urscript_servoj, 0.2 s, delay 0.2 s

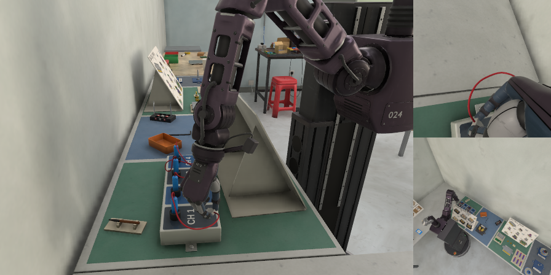R joints -9 135 -71 119 60 3 100, 181 -507 80, -17 32 -93, 51 -78 -36, 2, tips 13 29 104, 13 49 105, 6 38 53, -9 36 47, -18 35 42. Torso joints 601. Base. Camera 638 -637 460, -88 23 -41, 25 97 0
servoj([-0.1585, 2.3634, -1.2441, 2.0697, 1.0550, 0.0545, 1.7478])
rq_move(250)
set_thumb([0.013, 0.029, 0.104])
set_index([0.013, 0.049, 0.105])
set_middle([0.006, 0.038, 0.053])
set_ring([-0.009, 0.036, 0.047])
set_little([-0.018, 0.035, 0.042])
set_torso([0.601])
set_base([0.000, 0.000, 0.0000])

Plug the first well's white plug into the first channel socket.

servoj([0.0334, 2.2541, -1.4712, 1.8720, 0.7443, 0.5195, 1.5715])
rq_move(255)
set_thumb([0.015, 0.044, 0.098])
set_index([0.015, 0.035, 0.100])
set_middle([0.006, 0.038, 0.052])
set_little([-0.018, 0.034, 0.043])
